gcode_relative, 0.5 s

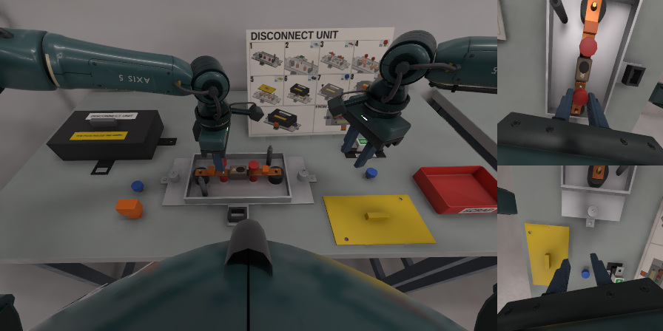R 425 -236 116, 0 0 -100, 95 33 0, 38. L 443 67 73, 0 0 -100, -100 6 0, 26. Base. Head 0 50. Camera 106 -1 458, 64 0 -77, 0 -100 0

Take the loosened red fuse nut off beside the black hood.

T1 G91 G1 X8.4 Y108.2 Z2.4 A-0.1 B0.0 C-1.8 S38.2
T2 G91 G1 X9.9 Y84.3 Z8.6 A0.2 B-0.5 C-28.6 S17.0
